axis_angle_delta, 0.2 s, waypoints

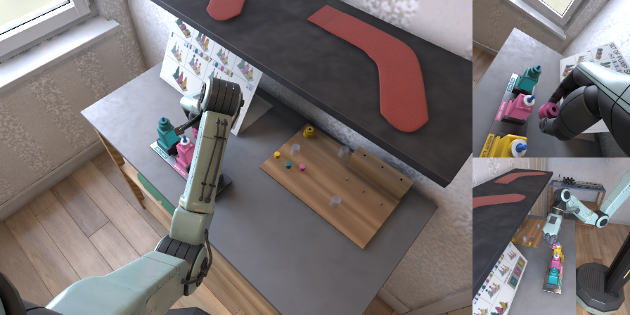R 452 434 180, 0 -1 -100, 8 100 -1, 15, tips 19 34 148, 20 81 150, 8 54 76, -14 51 67. Base. Camera 237 -91 888, 30 46 -83, 83 -56 -1

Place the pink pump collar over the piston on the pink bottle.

position: -1.9 2.6 1.1; rotation: 0.68 0.54 0.50 0.4; gripper: 0.0; thumb: 0.1 1.1 -0.2; index: 0.2 -1.2 -0.3; middle: 0.0 0.0 0.0; ring: 0.0 -0.1 0.1
base: 0.0 0.0 0.0
